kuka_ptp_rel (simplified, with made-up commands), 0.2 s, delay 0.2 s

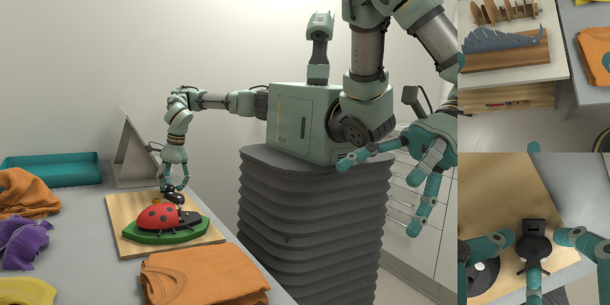R joints 88 63 -97 134 -137 104 14, 376 -293 37, 11 -7 -99, -90 -43 -7, 46, tips 0 -31 147, 27 16 147, -27 16 147. L joints 150 13 94 135 -63 -97 -10, 309 497 269, 79 -2 -62, 18 -95 26, 142, tips 0 82 147, 71 -41 147, -71 -41 147. Torso joints 288. Base. Camera 761 832 444, -46 -85 -24, -88 47 3

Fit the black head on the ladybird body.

R: GRIP(45.8)
